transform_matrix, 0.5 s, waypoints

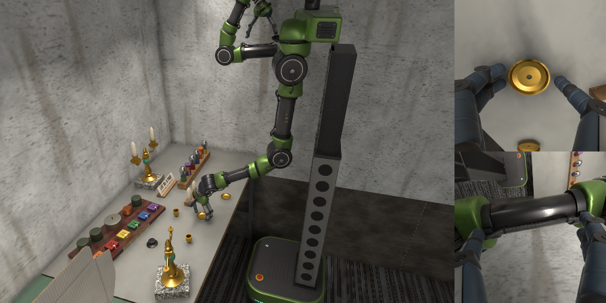R 269 -209 1615, 0 0 -100, 100 0 0, 126, tips 0 -75 146, 12 74 147, -12 74 147. L 446 280 816, -1 0 -100, 90 -43 -1, 67, tips 0 43 145, 12 -42 146, -12 -41 146. Base. Camera -22 1383 1854, 25 -83 -49, -96 -28 -1
right matrix: 0.000 1.000 -0.002 0.269 1.000 0.000 0.000 -0.209 0.000 -0.002 -1.000 1.615; gripper: 0.126; thumb: 0.000 -0.075 0.146; index: 0.012 0.074 0.147; middle: -0.012 0.074 0.147
left matrix: 0.435 0.901 -0.006 0.446 0.901 -0.435 0.001 0.280 -0.002 -0.006 -1.000 0.816; gripper: 0.067; thumb: 0.000 0.043 0.145; index: 0.012 -0.042 0.146; middle: -0.012 -0.041 0.146
base: 0.000 0.000 0.000

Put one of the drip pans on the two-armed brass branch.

right matrix: 0.000 1.000 -0.001 0.269 1.000 0.000 0.000 -0.208 0.000 -0.001 -1.000 1.615
left matrix: 0.428 0.904 0.001 0.446 0.904 -0.428 0.000 0.280 0.000 0.001 -1.000 0.815; gripper: 0.049; thumb: 0.000 0.034 0.145; index: 0.012 -0.032 0.146; middle: -0.012 -0.031 0.146
